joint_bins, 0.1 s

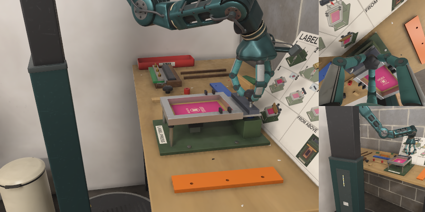R joints 61 33 68 37 -85 113, 386 -408 136, 1 -1 -100, -99 -15 0, 33, tips 0 -26 152, 21 12 152, -22 13 152. Torso joints 833. Base. Camera -85 -1005 412, 30 87 -39, 94 -34 -4

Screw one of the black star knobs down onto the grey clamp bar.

128 128 127 128 129 127 32 128 128 128 128 128 128 128 128 128 128 128 128 128
